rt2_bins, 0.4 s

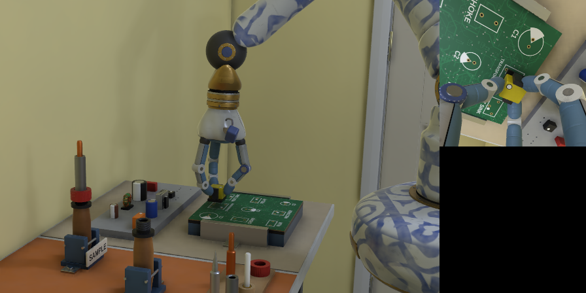R 437 -229 68, 4 6 -100, 95 -30 2, 21, tips 0 -18 145, 17 10 146, -14 11 145. Base. Camera 419 1029 455, 1 -97 -24, -100 -2 2

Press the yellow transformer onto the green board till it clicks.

0 127 127 127 127 128 128 191 128 128 128 128 128 128 128 128 128 128 128 128
